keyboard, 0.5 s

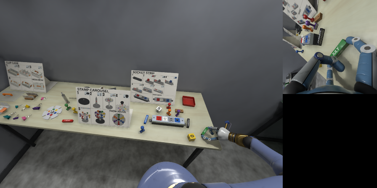R 484 782 446, -58 51 64, 34 86 -37, 76, tips 0 26 98, 49 28 147, -49 28 148. Base. Camera 822, 0 68 73, 100 0 0

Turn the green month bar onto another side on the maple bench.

> x18 thumb 0 0 -1 index -6 -2 0 middle 6 -2 0
